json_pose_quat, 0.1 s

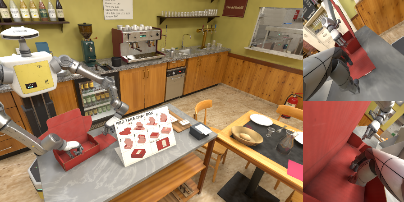R 622 -20 819, 0 1 -100, 1 100 1, 21, tips 16 32 134, 26 69 136, 7 70 135, -11 43 72. L 609 264 831, 0 -14 -99, 0 99 -14, 32, tips 14 -17 124, 16 -83 124, 6 -47 80, -11 -43 72. Base. Camera 1555 -307 1723, -58 65 -49, 73 68 3
{"right": {"position": [0.622, -0.020, 0.819], "rotation": [0.001, 0.003, 1.000, 0.006], "gripper": 0.021, "thumb": [0.016, 0.032, 0.134], "index": [0.026, 0.069, 0.136], "middle": [0.007, 0.070, 0.135], "ring": [-0.011, 0.043, 0.072]}, "left": {"position": [0.609, 0.264, 0.831], "rotation": [0.001, 0.001, 0.998, -0.069], "gripper": 0.032, "thumb": [0.014, -0.017, 0.124], "index": [0.016, -0.083, 0.124], "middle": [0.006, -0.047, 0.080], "ring": [-0.011, -0.043, 0.072]}, "base": [0.000, 0.000, 0.000]}

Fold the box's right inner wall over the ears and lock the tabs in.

{"right": {"position": [0.621, -0.021, 0.810], "rotation": [0.001, 0.002, 1.000, 0.012], "gripper": 0.027, "thumb": [0.015, 0.025, 0.135], "middle": [0.007, 0.069, 0.135], "ring": [-0.010, 0.043, 0.072]}, "left": {"position": [0.610, 0.264, 0.824], "rotation": [0.001, 0.001, 0.998, -0.068], "gripper": 0.031, "thumb": [0.014, -0.015, 0.126], "index": [0.016, -0.082, 0.124], "middle": [0.007, -0.047, 0.080], "ring": [-0.010, -0.043, 0.072]}}
